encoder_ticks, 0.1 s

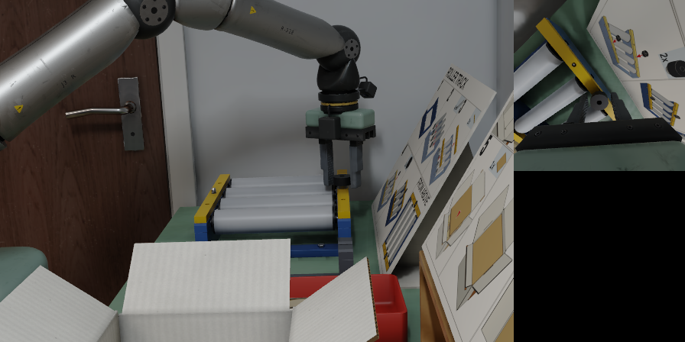R joints -23 51 17 61 -14 69 161, 604 354 87, 0 0 -100, 85 -52 0, 42. Torso joints 464. Camera 575 -984 400, -9 97 -21, 100 7 -6
1781,2633,2246,2744,1884,2837,3884,42,464

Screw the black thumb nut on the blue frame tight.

1781,2633,2246,2744,1884,2836,3883,45,464
